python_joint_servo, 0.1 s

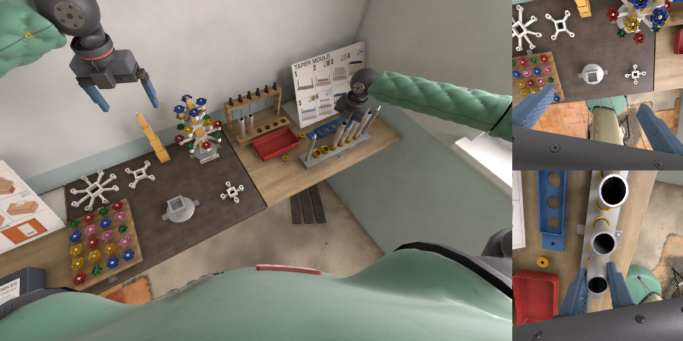R joints 57 64 -76 104 72 -77 86, 706 -431 173, 1 0 -100, -72 -69 -1, 25. L joints 74 60 -68 130 -91 101 -111, 588 251 464, 0 0 -100, 0 -100 0, 110. Torso joints 946. Base. Camera 132 -9 840, 52 -6 -85, -12 -99 0
right.servo_j([0.993, 1.121, -1.333, 1.810, 1.256, -1.339, 1.499])
right.gripper.move(0.025)
left.servo_j([1.295, 1.047, -1.181, 2.272, -1.584, 1.769, -1.945])
left.gripper.move(0.110)
torso.move(0.946)
base.move(0.000, 0.000, 0.000)

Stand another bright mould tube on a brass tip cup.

right.servo_j([0.989, 1.117, -1.335, 1.805, 1.252, -1.335, 1.500])
right.gripper.move(0.000)
